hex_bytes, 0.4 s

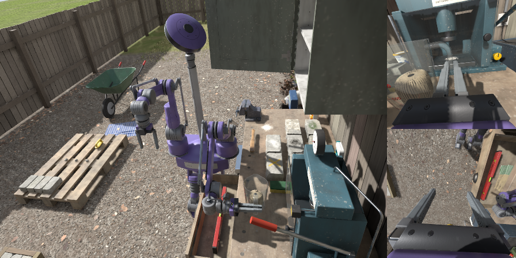R -343 812 1186, 0 100 0, 98 0 -22, 80. L 185 1017 874, 98 0 -19, -19 4 -98, 9. Camera 1304, -7 52 85, 99 13 0

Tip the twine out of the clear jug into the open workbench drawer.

80080180080080080000091082D4C57AB80052EFFD
